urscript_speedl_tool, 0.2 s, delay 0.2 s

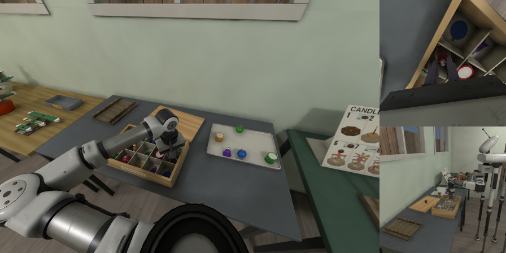R -81 516 331, 0 100 0, -89 -1 -45, 19. Base. Camera 582, 0 70 72, 100 0 0

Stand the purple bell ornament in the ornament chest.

speedl(in_tool([0.014, -0.048, -0.097, 0.00, 0.00, 0.00]), a=5)
rq_move(210)
set_base([0.000, 0.000, 0.00])
